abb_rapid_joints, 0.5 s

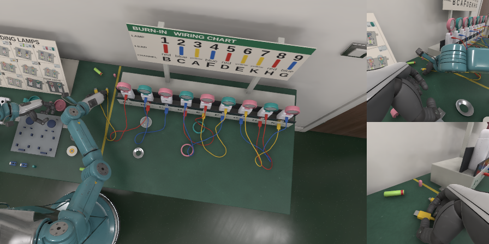R joints 54 8 -46 64 -12 -73 123, 701 -169 -3, 57 22 -79, 36 -93 0, 5, tips 18 32 106, 18 60 107, 6 44 74. L joints 59 21 -49 88 70 -60 27, 539 -16 100, -31 -53 -79, -87 50 0, 12, tips 17 -28 106, 17 -66 108, 6 -44 74. Torso joints 255. Base. Camera 244 -617 1357, 24 1 -97, 7 -100 1
T_ROB_R: MoveAbsJ [53.8,8.4,-45.7,64.0,-12.3,-73.2,122.8], vmax, fine, tool0;
T_ROB_R: g_MoveTo 5.0;
T_ROB_R: Set_thumb [18.2,31.8,106.0];
T_ROB_R: Set_index [18.2,60.0,107.2];
T_ROB_R: Set_middle [6.4,43.6,73.7];
T_ROB_L: MoveAbsJ [59.1,21.5,-49.1,88.0,70.4,-60.2,26.9], vmax, fine, tool0;
T_ROB_L: g_MoveTo 11.6;
T_ROB_L: Set_thumb [17.4,-28.3,106.3];
T_ROB_L: Set_index [17.4,-66.0,107.7];
T_ROB_L: Set_middle [6.4,-43.8,73.9];
Set_torso [255.4];
Set_base [0.0,0.0,0.0];

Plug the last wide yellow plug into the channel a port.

T_ROB_R: MoveAbsJ [55.0,9.8,-46.9,67.0,-9.9,-76.2,122.3], vmax, fine, tool0;
T_ROB_R: g_MoveTo 0.0;
T_ROB_R: Set_thumb [18.1,34.9,105.2];
T_ROB_R: Set_index [19.1,56.6,106.4];
T_ROB_R: Set_middle [6.4,43.7,68.5];
T_ROB_L: MoveAbsJ [59.2,21.6,-49.1,88.3,70.4,-60.3,27.2], vmax, fine, tool0;
T_ROB_L: g_MoveTo 11.4;
T_ROB_L: Set_thumb [17.4,-28.4,106.3];
T_ROB_L: Set_index [17.3,-65.9,107.6];
T_ROB_L: Set_middle [6.4,-43.8,74.1];
Set_torso [254.5];
Set_base [0.0,-0.1,0.0];
